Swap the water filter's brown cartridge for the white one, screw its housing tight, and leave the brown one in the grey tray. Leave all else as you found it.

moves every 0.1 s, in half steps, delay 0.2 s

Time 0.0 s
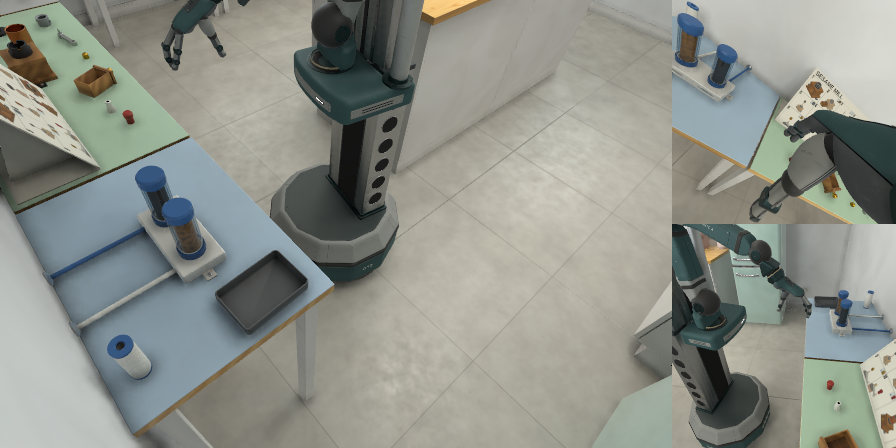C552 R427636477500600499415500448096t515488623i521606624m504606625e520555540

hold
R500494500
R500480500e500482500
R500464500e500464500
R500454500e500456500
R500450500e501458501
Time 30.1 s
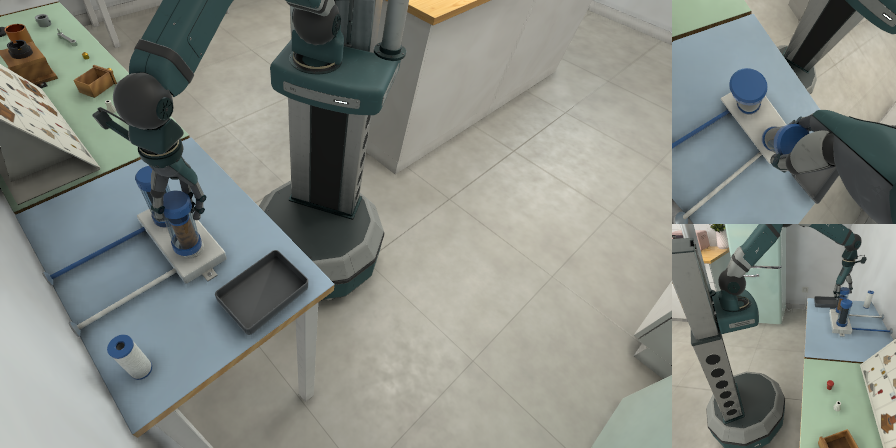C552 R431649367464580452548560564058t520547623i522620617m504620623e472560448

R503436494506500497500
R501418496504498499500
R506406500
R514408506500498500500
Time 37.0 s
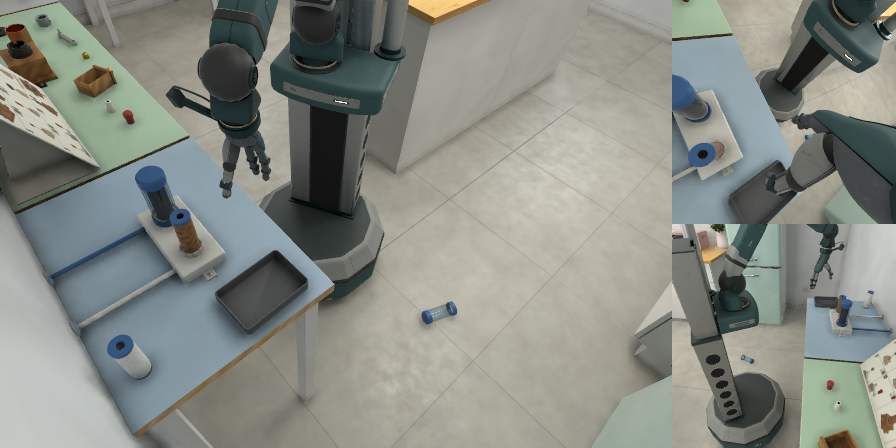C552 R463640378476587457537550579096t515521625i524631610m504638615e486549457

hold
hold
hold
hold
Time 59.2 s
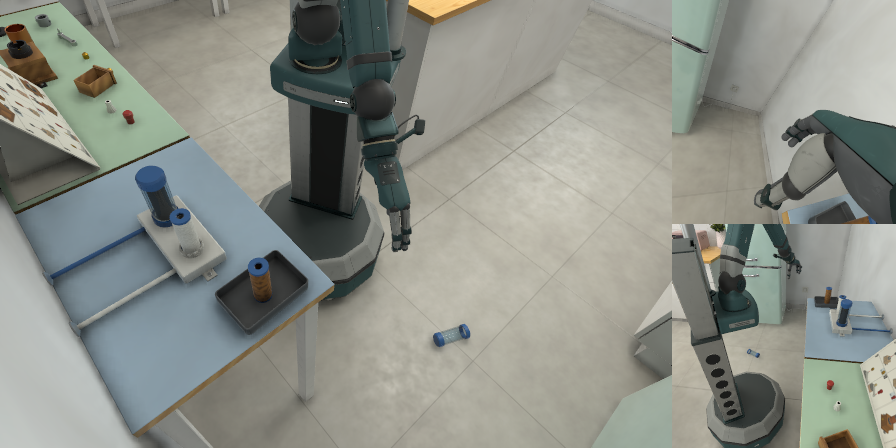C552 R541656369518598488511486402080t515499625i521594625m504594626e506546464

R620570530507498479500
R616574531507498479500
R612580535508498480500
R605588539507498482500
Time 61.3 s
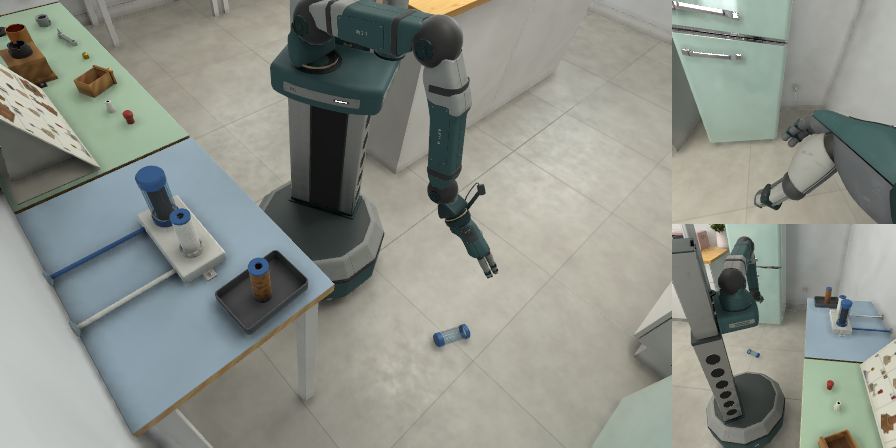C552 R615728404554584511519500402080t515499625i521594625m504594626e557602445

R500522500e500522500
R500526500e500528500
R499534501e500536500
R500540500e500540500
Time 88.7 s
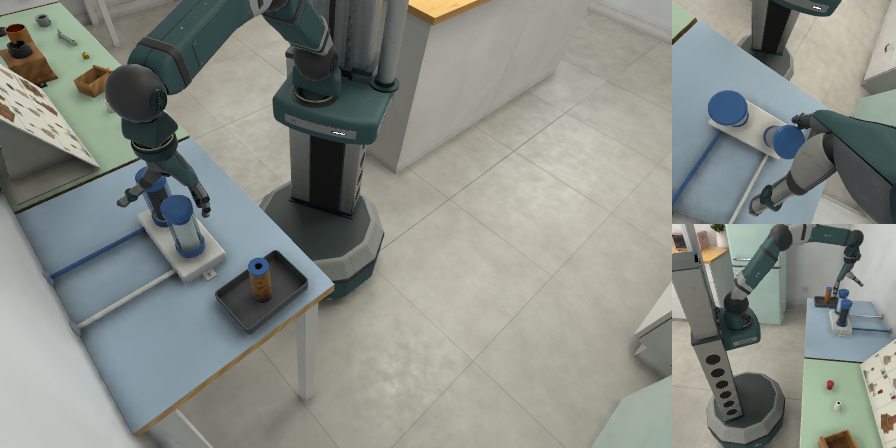C552 R429647369448580471570560539096t518491623i525632609m504638615e474582451

hold
hold
hold
Rt499502500i498489507m500488506
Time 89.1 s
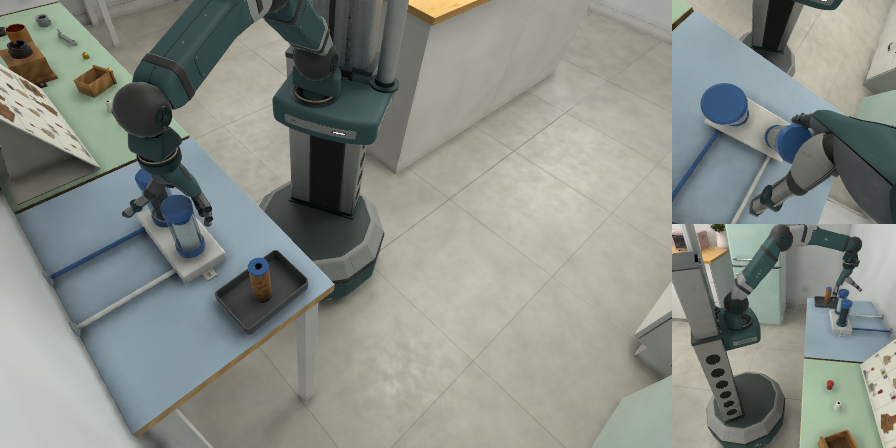C552 R429652369447580470569561539096t517491623i525632609m504638615e474582451

Rt498512503i498490507m500487507
Rt499526505m500488506
Rt501529504i500497502m500491503
Rt499531500i499494503m500493502
Rt500529497i499494503m500491502
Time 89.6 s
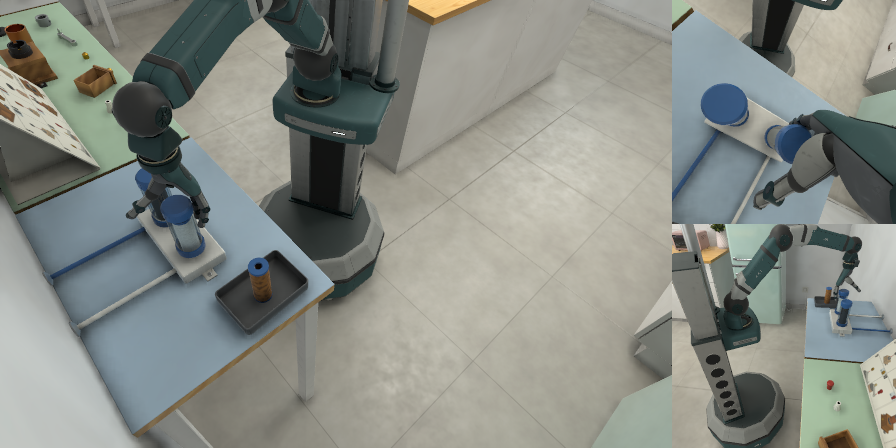C552 R429652369447580470569561539096t515502626i523623615m504626621e474582451

R499500499500500500500t499519497i499495503m500489503
Rt501512498m501487504
Rt501510497m501485504
Rt502510496m501485504
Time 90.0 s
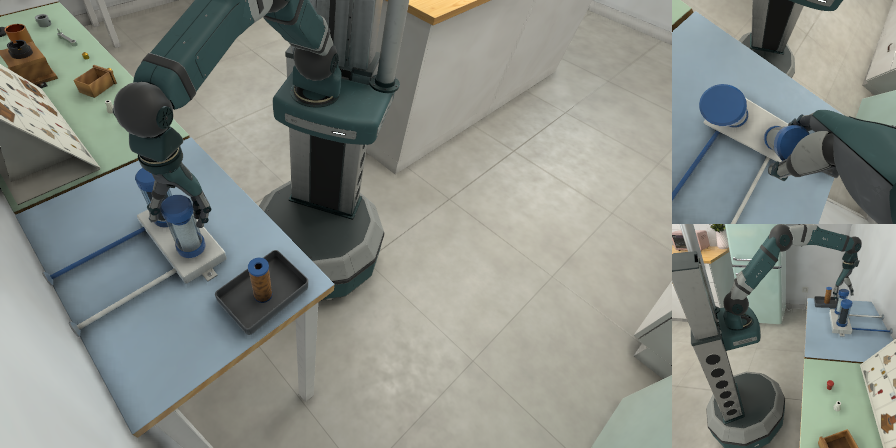C552 R429652369448580470569560540068t515538626i523621617m504622622e474582451

Rt502512495m502485504
Rt503515493
R497498500499504501500t503518491
R496498504499520501500t503520490m503485504
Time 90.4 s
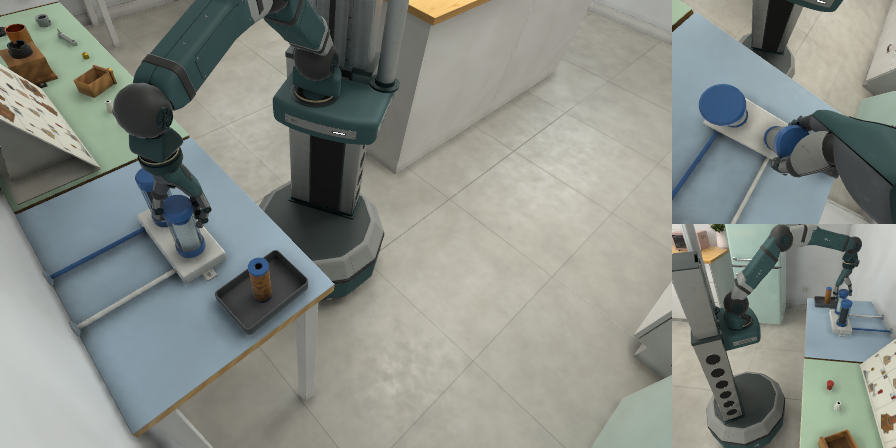C552 R429652369448580471569560540061t517544624i523620617m503620622e474582450

R494498508499542501500t503522488m504485504
R497498514499568501500t503523488
R499498518497590503500
R503500523497602503500
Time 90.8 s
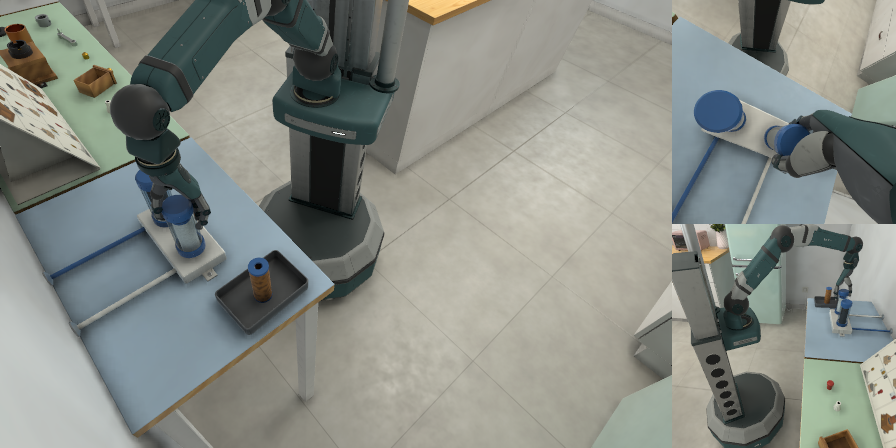C552 R428652370444580480575560529060t518547622i522622616m503622622e473583450

R507500521499606501500
R511500520499608501500
R516500518500610500500
R518500516500610500500
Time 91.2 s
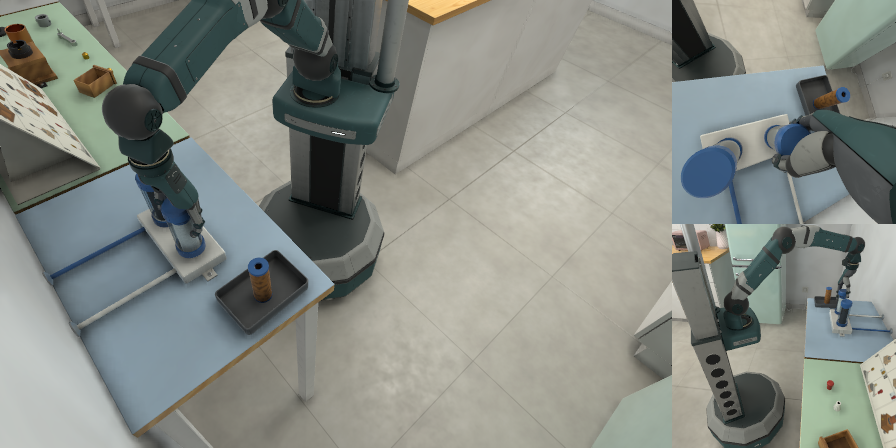C552 R428652375444580521575560472060t518548622i523623616m504622621e472584449

R520500511500608500500
R521500507501608499500
R523500503501608499500
R523500497501608499500
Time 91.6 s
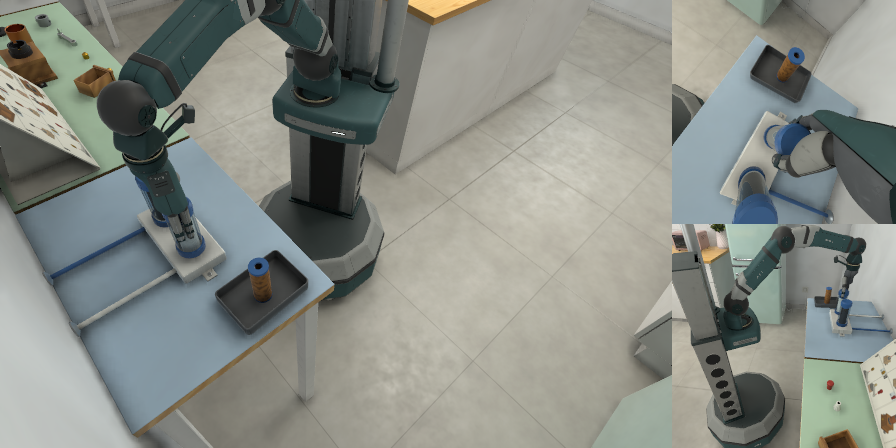C552 R432653380476580555530559426059t518548622i523623616m504622621e471583451

R521500493503606497500
R520500489503606497500
R517500486501606499500
R514500483501606499500
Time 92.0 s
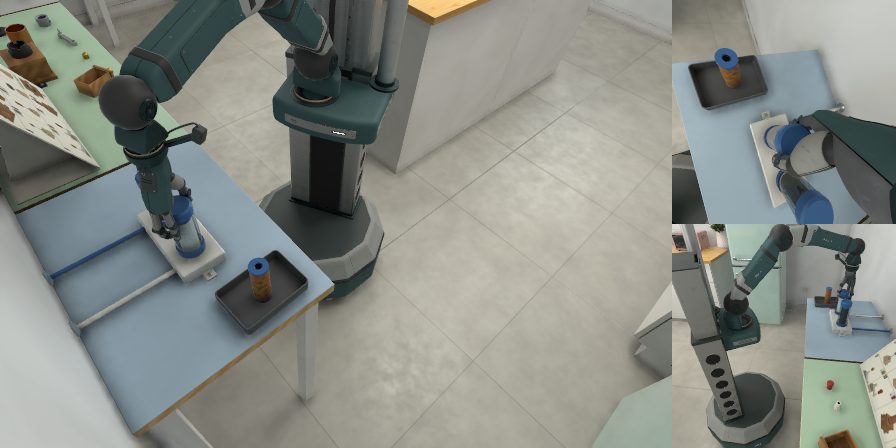C552 R438653380523581554468559426059t518548622i523623616m504622621e471581453

R511500480503606497500
R507500479503604497500
R501500479501602499500
R499500479501604499500
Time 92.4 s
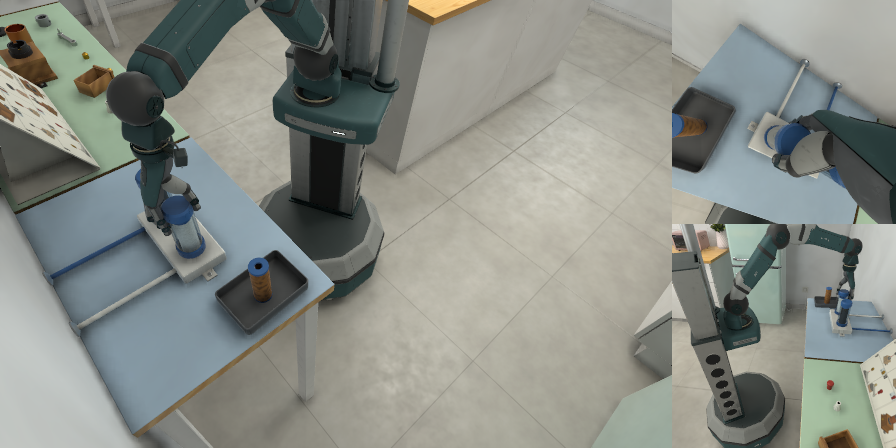C552 R443653376556580521425559470059t518548622i523623616m504623621e473579455

R494500480501604499500
R490500482501602499500
R487500484500602500500
R484500487500604500500
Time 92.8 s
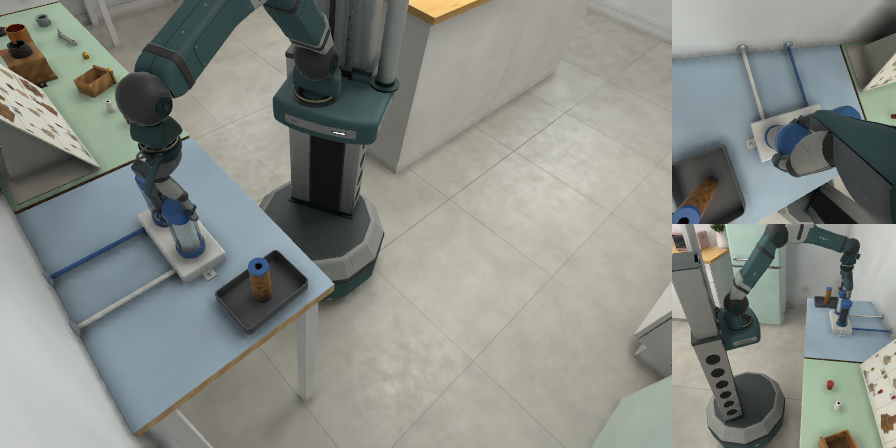C552 R443653370555580476426560531060t519548622i523623616m504623621e474578456

R482500490500604500500
R480500494499600501500
R482500499499592501500
R484500501499572501500
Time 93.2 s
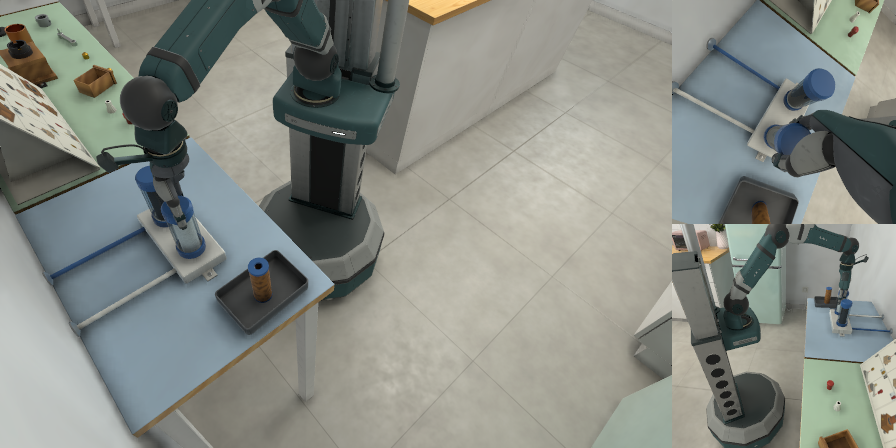C552 R439653366524580445469560574059t519548622i523623616m504623621e475579454

R489500503496550501500
R493500504496526501500
hold
hold
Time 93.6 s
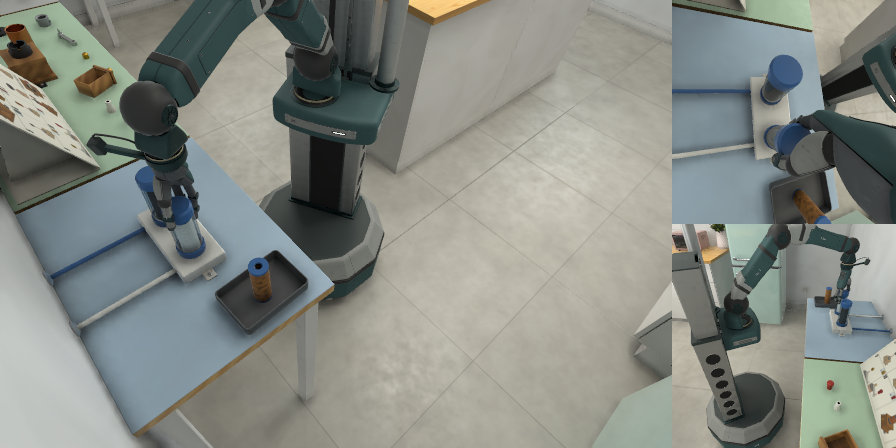C552 R435653365492580441511559580059t519548622i523623616m504622621e475580453

Rt495494502i501507495m500509496
Rt493481504m500514493
Rt492478504i502506495m501514492
Rt496481502i501504497m500510494
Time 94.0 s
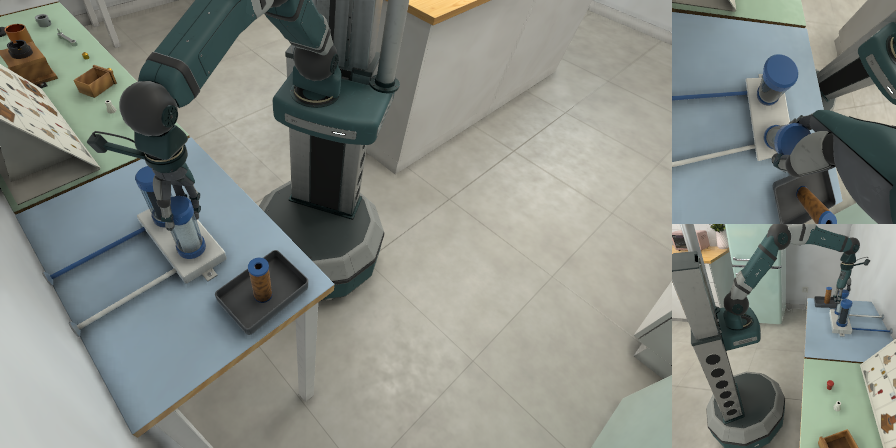C552 R434653365490581442514559579061t518547622i523623615m504623621e474580453

Rt500488500i500502499m500503499
R500500500500500500500t503494499m500500502
Rt503500499
Rt502502499
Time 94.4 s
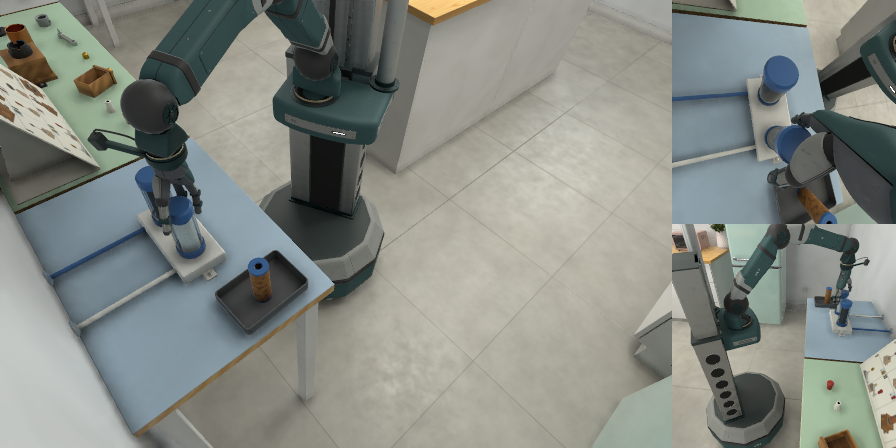C552 R434653365490580440514560579095t512525626i525631610m504638613e475579454

Rm500499501
hold
hold
R503500500500482500500t501502499
R507500499500462500500
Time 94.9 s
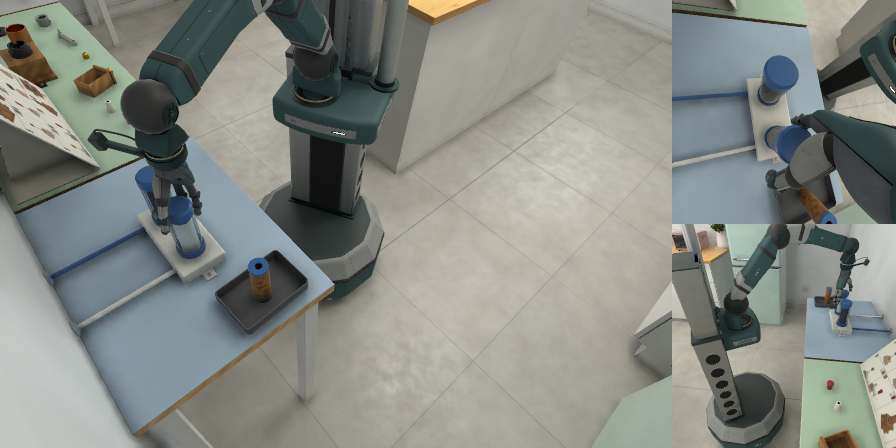C552 R434653365490580441514560579093t515525625i524630611m504637616e475580453

R511500500500436500500t500502499
R514500503500416500500t500502499
R517498506500404500500t500501500
R517498508500398500500
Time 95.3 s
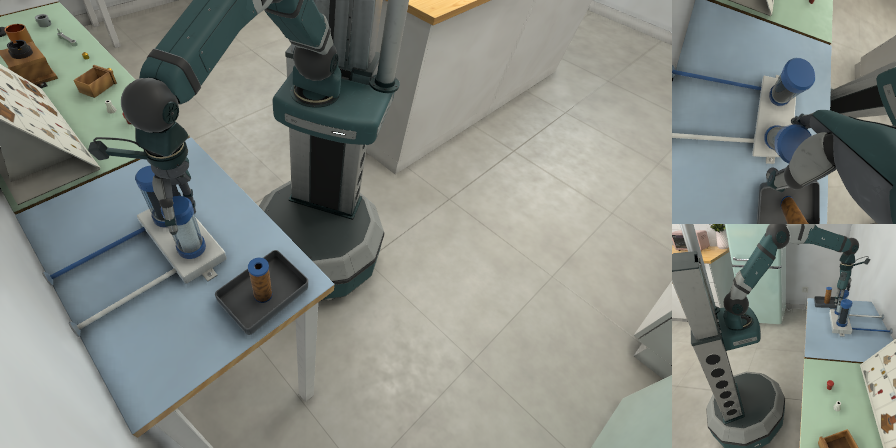C552 R437653365511580441485560578091t515527623i524630611m504636616e475579454

R514500511500394500500
R511500514500394500500t500499500
R509500517500396500500
R507500518500396500500
